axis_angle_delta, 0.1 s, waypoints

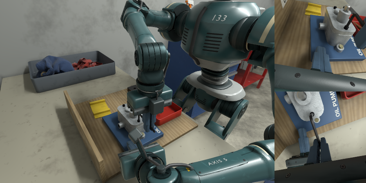R 460 134 112, -2 2 -100, -99 14 2, 4. L 510 113 42, -18 -88 -44, -98 21 -2, 0. Base. Camera 676 396 432, -47 -72 -51, -84 55 1

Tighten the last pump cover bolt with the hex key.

right position: -0.4 0.0 -0.1; rotation: -0.03 -0.04 1.00 7.4; gripper: 0.0
left position: -0.2 0.1 -2.0; rotation: 0.97 0.21 0.11 2.7; gripper: 0.0
base: 0.0 0.0 0.0
